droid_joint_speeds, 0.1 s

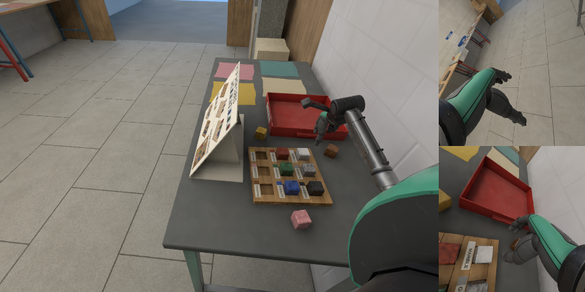R joints 9 40 21 82 18 -71 27, 452 -616 99, 0 1 -100, 67 -74 -1, 54, tips 15 12 125, 24 82 126, 7 81 125, -10 41 66, -21 39 60. L joints 17 58 22 112 62 -98 7, 430 444 352, 0 0 -100, -100 0 0, 96, tips 15 12 123, 21 -106 124, 4 -106 125, -13 -107 122, -28 -104 102. Torso joints 351. Base. Head -25 42. Camera 90 -35 593, 65 -31 -69, -42 -91 1

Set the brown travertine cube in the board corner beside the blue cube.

[0.19, 0.15, 0.09, -0.55, -0.17, 0.09, 0.13, 0.43, 0.000, 0.000, 0.000, 0.000, 0.000, 0.000, 0.000, 0.000, 0.000, 0.000, 0.000, 0.000, 0.000, 0.000, 0.000, 0.00, 0.00, 0.00, 0.00, 0.00, 0.00, 0.00, 0.00, 0.000, 0.000, 0.000, 0.000, 0.000, 0.000, 0.000, 0.000, 0.000, 0.000, 0.000, 0.000, 0.000, 0.000, 0.000, 0.000, 0.000, 0.000, 0.00, 0.00, 0.00]
